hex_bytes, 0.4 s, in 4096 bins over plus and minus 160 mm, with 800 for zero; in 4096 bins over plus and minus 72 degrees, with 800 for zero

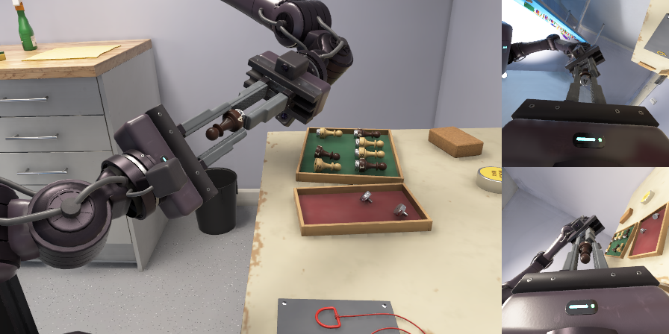R -36 159 459, 66 -17 74, 48 85 -23, 26. L -17 154 483, -62 13 -77, 75 38 -53, 19. Camera 350, -2 43 90, 100 5 0

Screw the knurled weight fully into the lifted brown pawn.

7FF80080879D806D8FFFF8057F18077FE7F8DA1E20
